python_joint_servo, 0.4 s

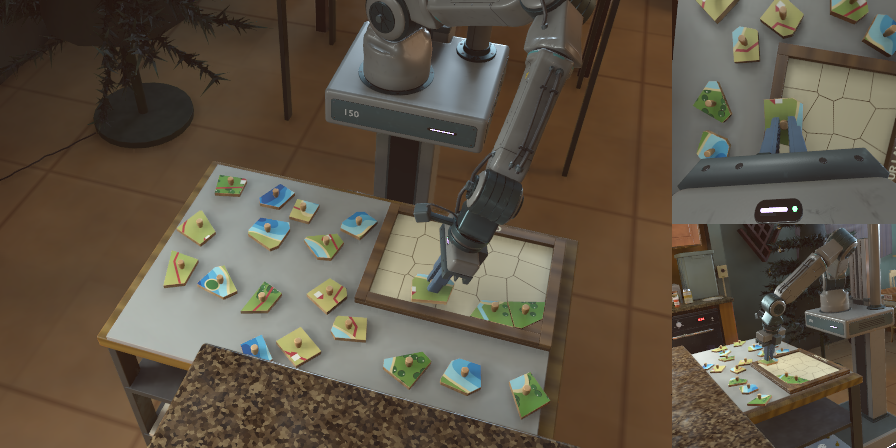R joints -65 61 -54 95 36 50 78, 551 208 864, 8 -31 -95, -97 -26 1, 11. Torso joints 543. Base. Camera 1381 305 1864, -66 -22 -72, -32 95 0
arm.servo_j([-1.137, 1.071, -0.935, 1.658, 0.633, 0.875, 1.360])
arm.gripper.move(0.011)
torso.move(0.543)
base.move(0.000, 0.000, 0.000)

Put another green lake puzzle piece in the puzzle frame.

arm.servo_j([-1.187, 1.153, -0.938, 1.561, 0.678, 0.995, 1.626])
arm.gripper.move(0.000)
